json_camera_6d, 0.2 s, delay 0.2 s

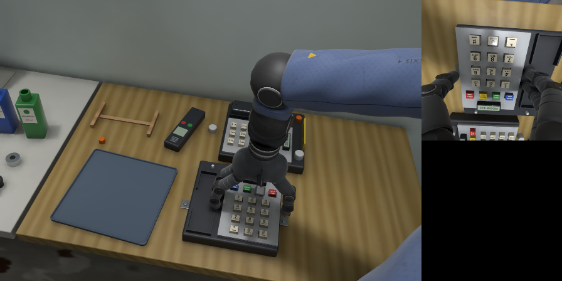R 91 140 930, -6 69 72, -98 -16 7, 136, tips 0 -80 177, 15 78 178, -15 78 178. Base. Camera 806, 6 -70 -71
{"arm": {"position": [0.091, 0.140, 0.930], "rotation": [-0.165, 0.708, -0.687, -0.984, -0.162, 0.070], "gripper": 0.136, "thumb": [0.000, -0.080, 0.177], "index": [0.015, 0.078, 0.178], "middle": [-0.015, 0.078, 0.178]}, "base": [0.000, 0.000, 0.000]}

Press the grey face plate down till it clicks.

{"arm": {"position": [0.093, 0.131, 0.919], "rotation": [-0.164, 0.695, -0.700, -0.985, -0.157, 0.075], "gripper": 0.131, "thumb": [0.000, -0.076, 0.176], "index": [0.015, 0.074, 0.178], "middle": [-0.015, 0.073, 0.178]}, "base": [0.000, 0.000, 0.000]}
